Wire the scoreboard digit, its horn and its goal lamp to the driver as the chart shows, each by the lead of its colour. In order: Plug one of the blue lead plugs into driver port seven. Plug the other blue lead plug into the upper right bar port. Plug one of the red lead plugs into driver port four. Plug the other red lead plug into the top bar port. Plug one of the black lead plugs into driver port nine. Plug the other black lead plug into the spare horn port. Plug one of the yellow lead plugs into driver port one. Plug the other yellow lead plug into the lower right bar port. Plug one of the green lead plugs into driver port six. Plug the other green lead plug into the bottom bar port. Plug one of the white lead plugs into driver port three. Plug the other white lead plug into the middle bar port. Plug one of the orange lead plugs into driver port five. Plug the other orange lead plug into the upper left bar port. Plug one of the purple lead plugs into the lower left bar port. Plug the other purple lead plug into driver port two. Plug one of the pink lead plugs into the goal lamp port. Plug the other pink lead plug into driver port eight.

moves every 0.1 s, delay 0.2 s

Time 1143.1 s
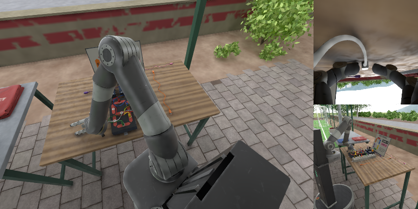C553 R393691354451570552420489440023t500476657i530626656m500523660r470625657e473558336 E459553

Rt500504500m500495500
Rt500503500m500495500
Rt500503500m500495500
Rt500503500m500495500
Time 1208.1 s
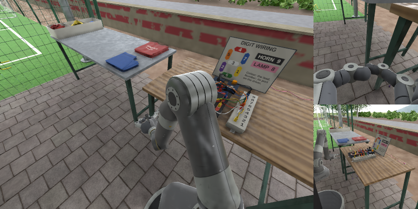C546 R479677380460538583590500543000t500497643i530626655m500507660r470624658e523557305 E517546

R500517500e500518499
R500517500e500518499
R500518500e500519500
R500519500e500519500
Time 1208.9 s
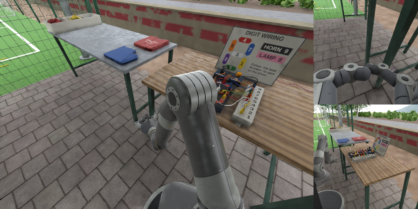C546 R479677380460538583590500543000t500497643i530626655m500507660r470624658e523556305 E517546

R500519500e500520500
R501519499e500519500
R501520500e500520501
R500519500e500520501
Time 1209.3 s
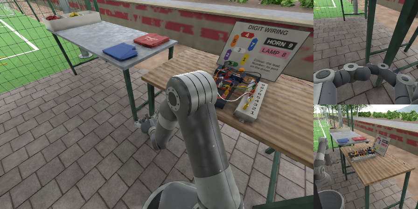C546 R479677380460538583590500543000t500497643i530626655m500507660r470624658e523556305 E517546

R500518500e500519499
R500519500e500519499
R500520500e500521500
R500520500e500520500
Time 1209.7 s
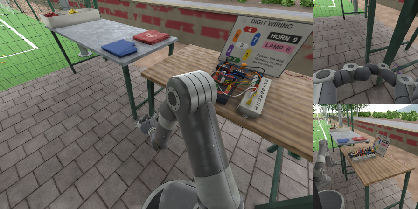C546 R479677380460538583590500543000t500497643i530626655m500507660r470624658e523556305 E517546

R500519500e500520500
R500519500e500519500
R500518500e500519500
R500518500e500518499
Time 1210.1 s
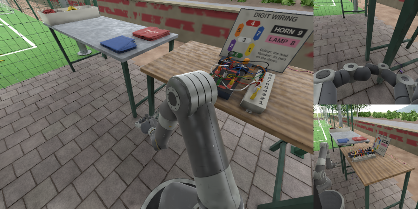C546 R479677380460538583590500543000t500497643i530626655m500507660r470624658e523556305 E517546

R500517500e500518498
R500516499e501517497
R500513499e502515496
R501510500e501511498
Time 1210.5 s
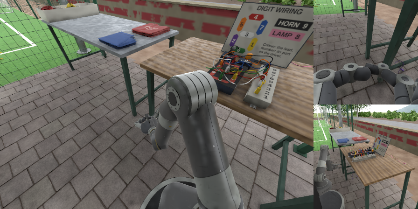C546 R479676380460538583590500543000t500497643i530626655m500507660r470624658e523556304 E517546

R501506500e500507500
R500503500e499504501
Re499502500
hold
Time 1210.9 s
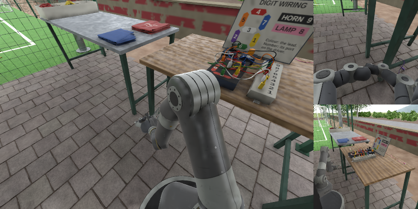C546 R479675380460538583590500543000t500497643i530626655m500507660r470624658e524554303 E517546

hold
hold
R500502500
R500506500e500507501
R500511500e500512500
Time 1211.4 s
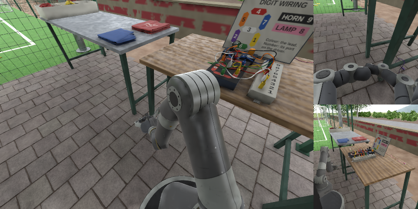C546 R479675380460538583590500543000t500497643i530626655m500507660r470624658e523554303 E517546

R500516500e500517500
R500520500e500521502
R500525500e499524505
R500523500e499523503
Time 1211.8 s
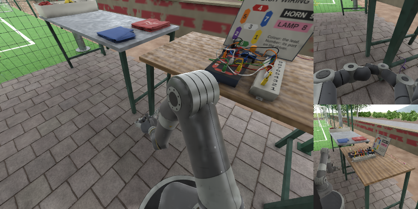C546 R479676380460538583590500543000t500497643i530626655m500507660r470624658e523554304 E517546

R500521500e500521501
R500519500e500520500
R501520500e500520501
R500519500e500519500
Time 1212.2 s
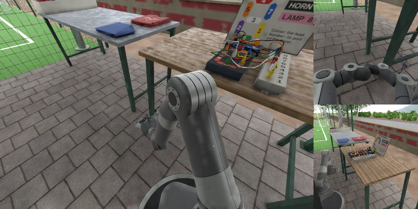C546 R479677380460538583590500543000t500497643i530626655m500507660r470624658e523555305 E517546

R500518500e500519499
R500518500e500519499
R500518500e500519499
R500520500e500520500
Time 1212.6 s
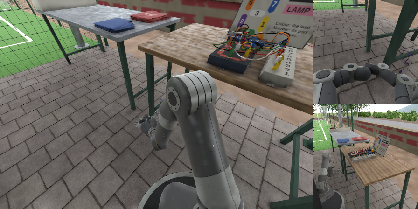C546 R479677380460538583590500543000t500497643i530626655m500507660r470624658e523555305 E517546

R500520500e500520500
R500520500e500520500
R500519500e500520500
R500520500e500520500
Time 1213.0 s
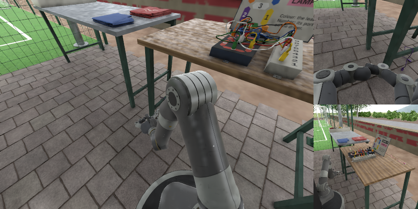C546 R479677380460538583590500543000t500497643i530626655m500507660r470624658e523555305 E517546

R500519500e500520500
R500519500e500519500
R501519500e500519500
R501518500e500518499
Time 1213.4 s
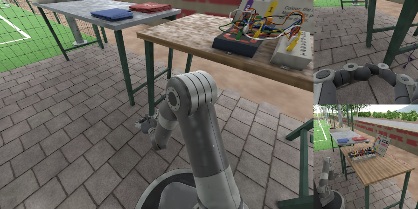C546 R479677380460538583590500543000t500497643i530626655m500507660r470624658e523555305 E517546

R500514500e501515496
R500508500e502510495
R500503499e501505497
Re500501500
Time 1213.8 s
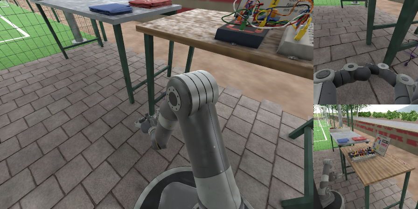C546 R479675380460538583590500543000t500497643i530626655m500507660r470624658e524554303 E517546

hold
hold
R500501500
R502502501t500490510i500498502m500489490r500502498
R510505503500501500500t500480514m500515500
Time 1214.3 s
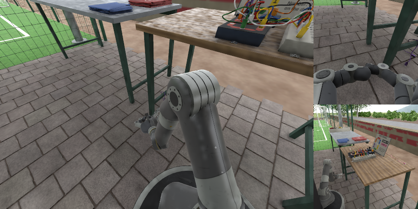C546 R479675380460538583590500543000t500497643i530626655m500507660r470624658e524554303 E517546

R520510506500502500500t500478513m500518500
R530515510500502500500r500502498
R537519513500502500500t500489505
R542522515500502500500
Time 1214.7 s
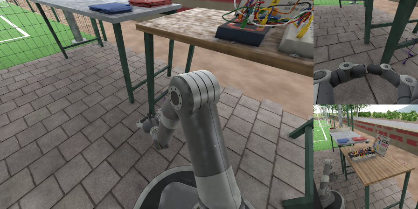C546 R485679382461538584591500542015t500481655i530625657m500520660r470624658e527557308 E517546

R544523517501503500500e518521524
R544523519501503500500e517522523
R543524520500503500500e519523522
R542525524500503500500e519525521
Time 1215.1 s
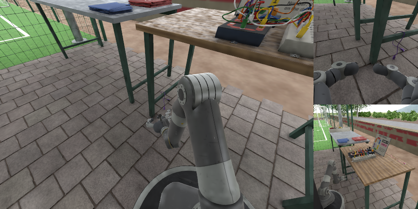C546 R504688389465537586592500538028t500473658i530625657m500525660r470623658e535566318 E517546

R538526527500503500500e517527520
R531527532500503500500e512528519
R523527538500503500500e507530517
R516527542500503500500e502531516
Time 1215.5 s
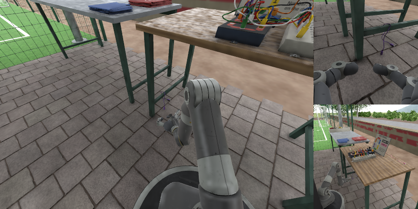C546 R522700401468537587594500534029t500473658i530625657m500525660r470623658e542578327 E517546

R509526544500503500500e498530514
R505524543500503499500e496530512
R502522540500503499500e494529510
R499518535500503500500e493525508
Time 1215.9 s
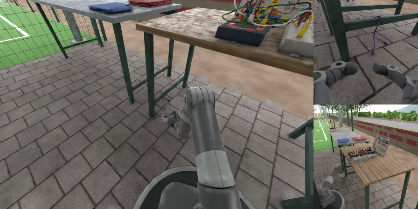C546 R529712420471537588595500531029t500473658i530625657m500525660r470623658e543593334 E517546

R497515529500503500500
R497512523
R497509518
R498504510499501500500
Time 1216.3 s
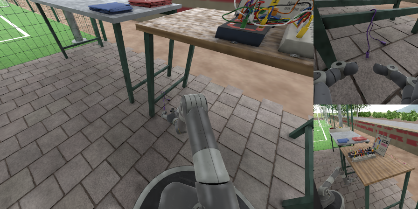C546 R529720435475537590596500527029t500473658i530625657m500525660r470623658e542604337 E517546

hold
hold
hold
R498503505
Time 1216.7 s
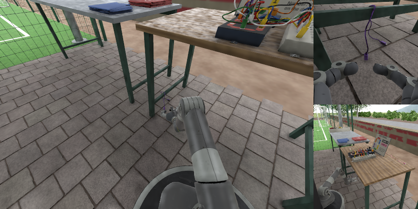C546 R529722438475538589596500526029t500473658i530625657m500525660r470623658e541605338 E517546

R497506510499501499500
R496510514496501497500
R495512518492501496500
R495513520489502495500e483506499
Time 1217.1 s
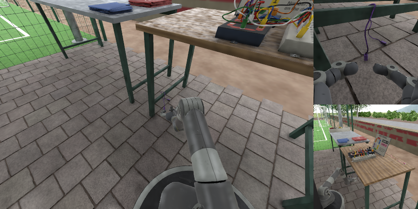C546 R528724441477539589597499526029t500473658i530625657m500525660r470623658e539608338 E517546

R495513522487503494500e482508499
R493515522487503494500e487512500
R495515522488503495500e494516501
R496513520491502496500
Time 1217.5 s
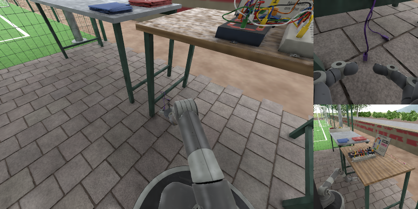C546 R526730451483555582597496523029t500473658i530625657m500525660r470623658e533612338 E517546

R496514518494502497500
R497512515
R498510513
R498508510
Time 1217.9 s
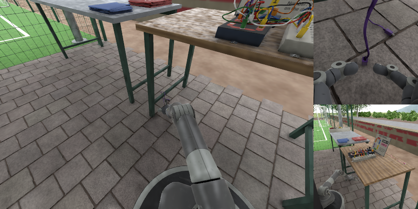C546 R524737459488565575598494521029t500473658i530625657m500525660r470623658e534622339 E517546

R499507507
R499503504
hold
hold
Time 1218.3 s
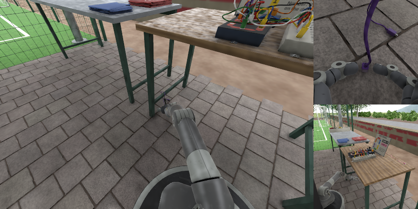C546 R523741463488565575598494521029t500473658i530625657m500525660r470623658e536628339 E517546

R500500500
Rt500507500m500495500r500501498
hold
Rm500495500
Rt500504500m500495500
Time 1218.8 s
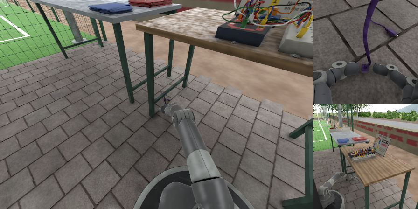C546 R523741464488565575598494521022t500477658i530625657m500522660r470621660e536628339 E517546

Rm500495500
Rt500502500m500495500
Rt500503500m500495500
Rt500504500m500494500
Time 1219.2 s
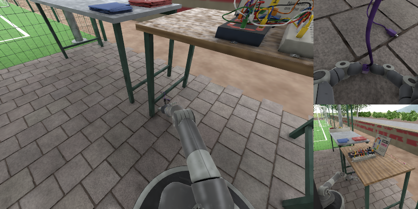C546 R523741464488565575598494521013t500480658i530625657m500517660r470619662e536628339 E517546

Rt500508495i500498501m500486492r500504497
Rt500516489i500495504m500473481r500501500
Rt500522483i500492506m500465470r500496503
Rt500521485i500492506m500466472r500491507
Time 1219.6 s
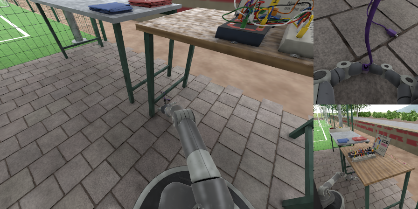C546 R523741464488565575598494521008t500483657i530622659m500514660r470621660e536628339 E517546

Rt500523485i500492506m500464472r500491506
Ri500492505r500495503
Rt500522485i500492505r500497502
Ri500508494r500506496
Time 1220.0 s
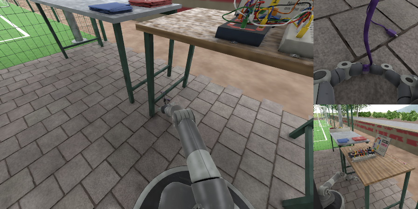C546 R523740464488565575598493521007t500483657i530613666m500514660r470609669e536628339 E517546

Ri500514490r500515488
Ri500514490r500516487
Ri500509493r500516486
Rr500506494
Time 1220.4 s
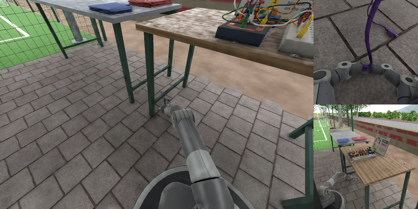C546 R523741464488565575598493521007t500483657i530622659m500514660r470617664e536629339 E517546

Rr500500499
Rr500497503
hold
hold
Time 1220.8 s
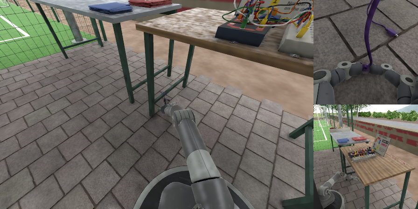C546 R523741464488565575598494521007t500483657i530625657m500514660r470618663e536628339 E517546

hold
R502492496
R504484491
R504475489
R505471488501499500500
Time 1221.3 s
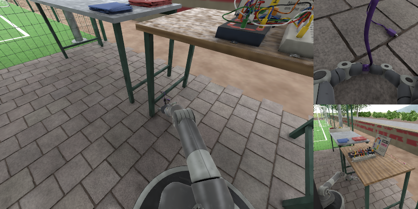C546 R524738462488565575598494521007t500483657i530625657m500514660r470618663e536623339 E517546

R505465490503499501500
R505463491504499501500e498463493
R504461494504499501500e499465492
R502461497504499502500e503468492
